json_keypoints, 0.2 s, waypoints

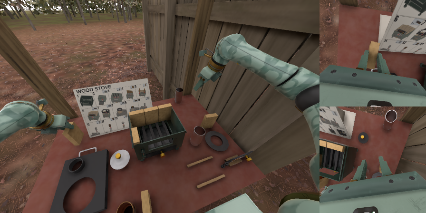R 569 -361 293, 30 16 -94, 48 -88 0, 36. L 613 325 154, 41 -5 -91, -12 -99 0, 25. Base. Head -17 43. Camera 171 -24 598, 70 -22 -68, -30 -96 0
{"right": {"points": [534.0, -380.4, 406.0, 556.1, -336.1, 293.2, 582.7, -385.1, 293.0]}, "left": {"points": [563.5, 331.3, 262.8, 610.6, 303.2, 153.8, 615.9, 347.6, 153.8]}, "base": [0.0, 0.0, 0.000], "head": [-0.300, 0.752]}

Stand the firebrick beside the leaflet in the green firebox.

{"right": {"points": [533.4, -380.8, 406.1, 555.6, -336.5, 293.4, 582.2, -385.5, 293.1]}, "left": {"points": [555.9, 308.2, 304.8, 605.5, 292.4, 196.2, 607.7, 312.4, 196.1]}}
